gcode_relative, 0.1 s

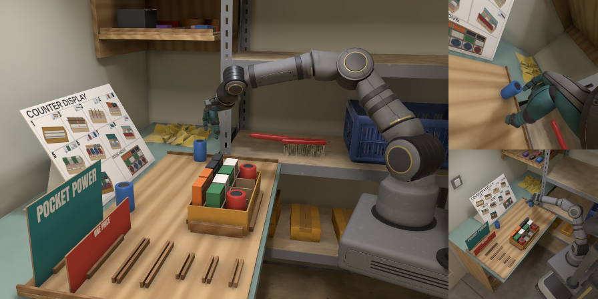R 638 -31 134, 8 -5 -100, 84 -54 10, 41, tips 13 3 104, 13 76 105, 5 37 62. Base. Camera 48 958 461, 46 -83 -32, -88 -48 1

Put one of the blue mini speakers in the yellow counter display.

G91 G1 X16.6 Y-11.6 Z-5.1 A-0.3 B-0.5 C0.8 S40.8
